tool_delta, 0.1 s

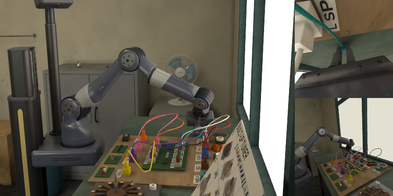R 211 515 1611, -2 81 59, -100 0 -3, 15. Base. Camera 1317, 0 22 98, 100 2 0

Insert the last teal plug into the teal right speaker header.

R482500476500500500485 B500500500
